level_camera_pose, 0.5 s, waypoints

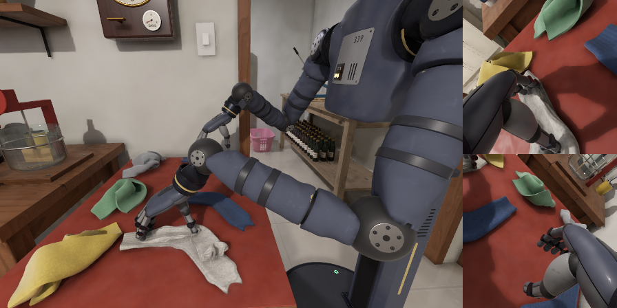R -65 252 717, -1 100 1, -98 0 -20, 66, tips 15 6 124, 21 87 125, 4 87 125, -12 88 121, -27 88 110. L -157 345 416, 0 100 0, 100 0 -6, 96, tips 15 12 123, 21 -102 125, 4 -109 125, -13 -102 122, -28 -102 104. Base. Camera 1161, -1 35 94, 100 3 0
R484563429499600501402500480066t500500500i500500500m500500500r500500500l500500500 L461586354500600500600500494096t500500500i500500500m500500500r500500500l500500500 B500500500

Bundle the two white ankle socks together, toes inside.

R484563429500600501402500480066l499501500 L460587354501600500600499493081t500487503i500507502m500509501r500505500l500504502
